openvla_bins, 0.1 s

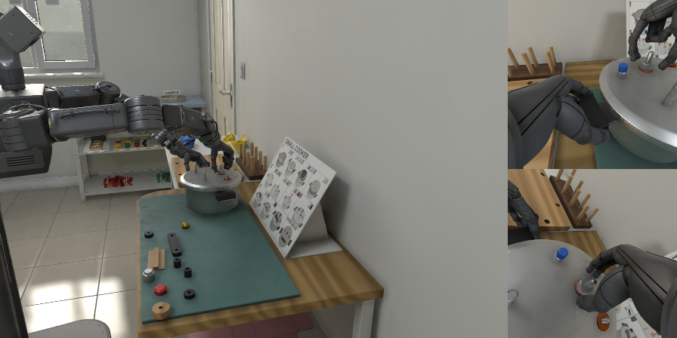R -117 -3 1476, -1 95 31, 69 -22 69, 39, tips 13 14 104, 20 65 106, 5 65 105, -8 34 54, -18 33 49. L -216 13 1579, 27 92 -30, -90 13 -41, 61, tips 12 -10 104, 17 -83 105, 3 -84 106, -11 -79 102, -23 -79 90. Base. Camera 624, 0 -94 -33

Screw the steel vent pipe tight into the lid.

127 129 128 128 93 116 101 128 130 128 128 126 128 128 126 128 128 128 128 128 128 128 128 128 128 128 128 128 146 128 128 128 128 128 128 128 128 128 128 128 128 128 128 128 128 128 128
